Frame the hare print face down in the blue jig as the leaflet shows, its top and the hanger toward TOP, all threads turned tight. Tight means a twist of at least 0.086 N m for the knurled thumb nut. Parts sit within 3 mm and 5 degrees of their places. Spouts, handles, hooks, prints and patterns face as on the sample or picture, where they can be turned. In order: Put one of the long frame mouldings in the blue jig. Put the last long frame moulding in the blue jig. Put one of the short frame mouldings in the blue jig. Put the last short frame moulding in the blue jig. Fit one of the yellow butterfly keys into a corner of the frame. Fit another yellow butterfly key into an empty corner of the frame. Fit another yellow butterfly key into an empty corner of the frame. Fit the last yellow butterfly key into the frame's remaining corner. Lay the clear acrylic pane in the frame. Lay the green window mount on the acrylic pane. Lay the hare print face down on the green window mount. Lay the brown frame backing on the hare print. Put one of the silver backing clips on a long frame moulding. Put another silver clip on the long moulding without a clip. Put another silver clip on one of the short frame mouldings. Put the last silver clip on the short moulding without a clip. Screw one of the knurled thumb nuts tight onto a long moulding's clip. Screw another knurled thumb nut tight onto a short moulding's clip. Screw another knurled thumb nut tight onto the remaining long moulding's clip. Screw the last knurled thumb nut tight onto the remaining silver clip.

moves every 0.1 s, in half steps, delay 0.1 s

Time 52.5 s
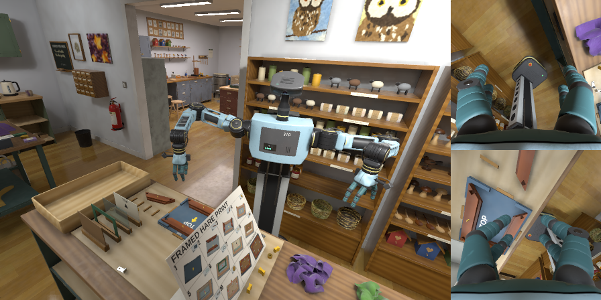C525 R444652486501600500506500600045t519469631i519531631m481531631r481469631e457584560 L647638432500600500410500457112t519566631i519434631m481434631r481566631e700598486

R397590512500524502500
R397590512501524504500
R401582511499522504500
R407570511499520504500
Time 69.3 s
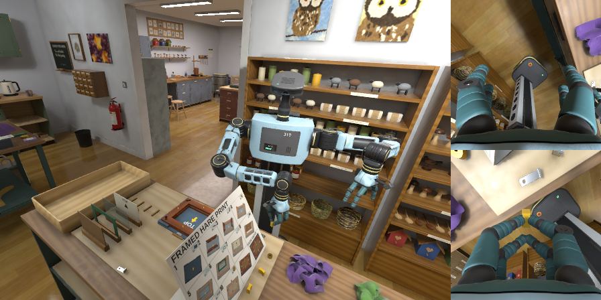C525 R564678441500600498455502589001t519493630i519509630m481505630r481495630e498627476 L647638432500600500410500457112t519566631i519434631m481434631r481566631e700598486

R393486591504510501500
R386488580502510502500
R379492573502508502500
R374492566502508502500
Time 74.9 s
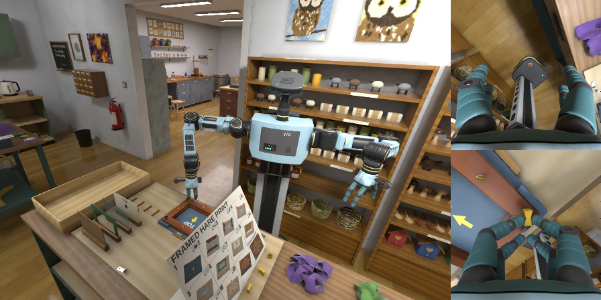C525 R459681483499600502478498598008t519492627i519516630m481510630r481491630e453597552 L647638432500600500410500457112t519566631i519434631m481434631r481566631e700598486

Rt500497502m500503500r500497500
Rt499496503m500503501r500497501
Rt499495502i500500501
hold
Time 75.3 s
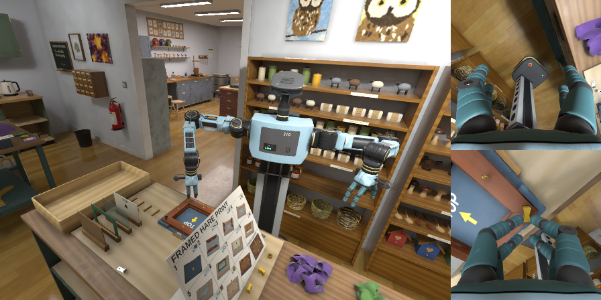C525 R460678483500600499478501598010t519488630i519514630m481513631r481486631e454595554 L647638432500600500410500457112t519566631i519434631m481434631r481566631e700598486

hold
R500498502t500503501i500496500m500495500r500505500
Ri500495500
Rt500504500i500495500m500495500r500505500
Rt500505500i500495500m500495500r500505500
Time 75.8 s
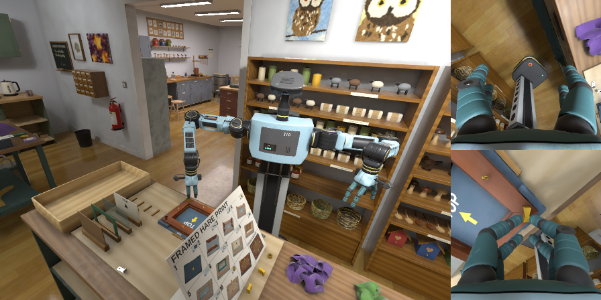C525 R459678483500600499478501598008t518488631i519512631m481511631r481489631e454595554 L647638432500600500410500457112t519566631i519434631m481434631r481566631e700598486

Rt500505500i500495500m500495500r500505500
Rt500505500i500495500m500495500r500505500
R500502502t500503499i500495498m500495498r500505498
R500506502t500511494i500483491m500482491r500518491
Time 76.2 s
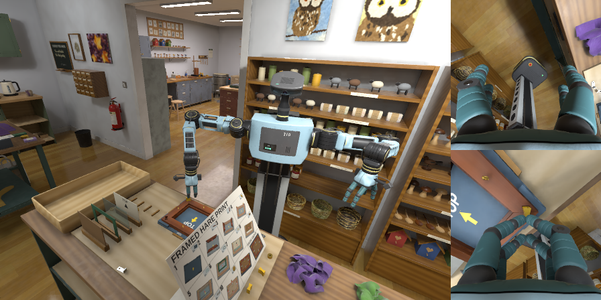C525 R459678483500600499478501598000t518493631i519507632m481507632r481493632e454595554 L647638432500600500410500457112t519566631i519434631m481434631r481566631e700598486

R498514502502498500500t500506497i500490495m500490495r500510495
R500516500t500503499i500495498m500494498r500506498
R499518496m500495498r500505498
R501520492t500502499i500495498
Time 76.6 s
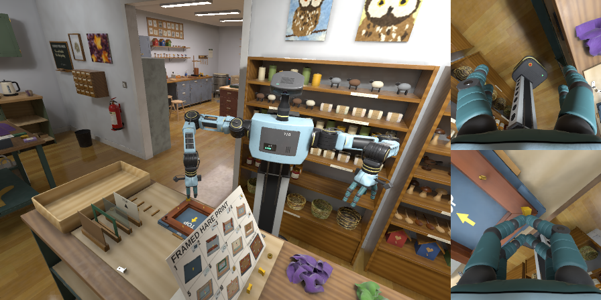C525 R459680483500600500477500597000t518494631i519507631m481506631r481494631e453596553 L647638432500600500410500457112t519566631i519434631m481434631r481566631e700598486

R501524492
R501526492
R501530494t500502499m500495497r500505497
R499530494
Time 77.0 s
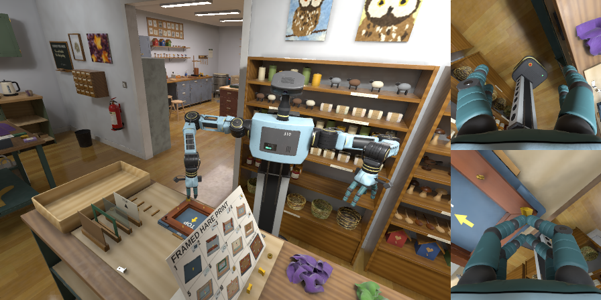C525 R459681483498600501478499598000t518495630i519508630m481506631r481494631e453597552 L647638433500600500410499457112t519566631i519434631m481434631r481566631e700598486

hold
Ri500494500m500496498r500504498
Rt500504498i500491499m500492496r500508496
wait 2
R499518492t500503499m500491497r500509497
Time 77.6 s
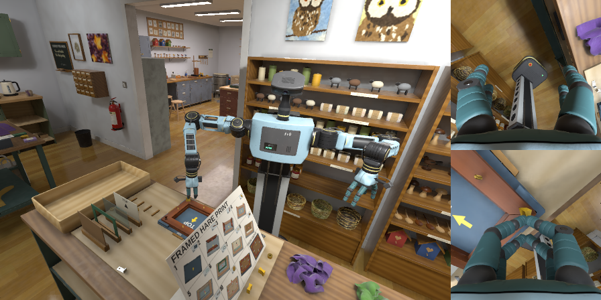C525 R459681484497600501478499598000t518496630i519507628m481506631r481494631e453597552 L648638433499600500410499457112t519566631i519434631m481434631r481566631e700598486

R499510494
R499504494t500503499
R497498496
R499500494
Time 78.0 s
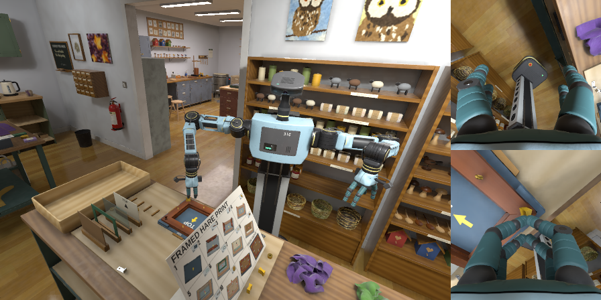C525 R459681483498600501478499598000t518497629i519507630m481506631r481494631e453596552 L647638433500600500410500457112t519566631i519434631m481434631r481566631e700598486

R499504492i500490497
R501510490
R503516490498500498500
R503520490
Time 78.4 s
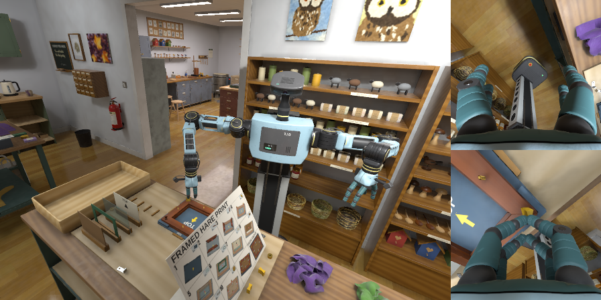C525 R459680483499600501478499597000t518496630i519509631m481506631r481494631e453596552 L647637433500600500410500457112t519566631i519434631m481434631r481566631e700598486

R503526490
R501530492
R501534492t500501500i500492499m500494498r500506498
Ri500492499m500495498r500505498
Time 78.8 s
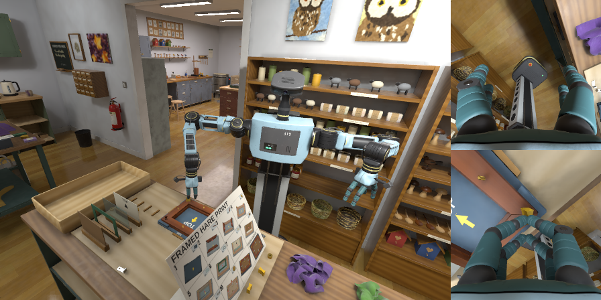C525 R459681483498600501478499598000t518496630i519509630m481506631r481494631e453597552 L648637433500600500410499457112t519566631i519434631m481434631r481566631e700598486

hold
Rm500495497r500505497
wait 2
R499524494i500493500
R499516496
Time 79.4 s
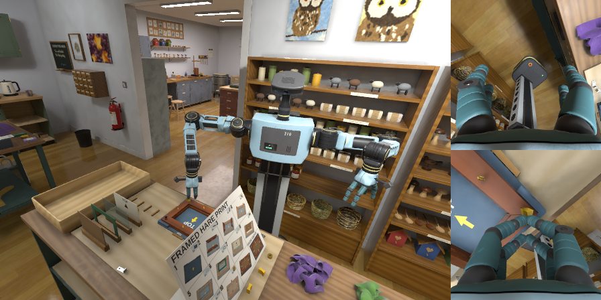C525 R459681483497600501479499598000t518496630i519509629m481506631r481494631e453597551 L648638433499600500410499457112t519566631i519434631m481434631r481566631e700598485

R498508498
R498502500t500501499
R500502498m500496498r500504498
R501506494
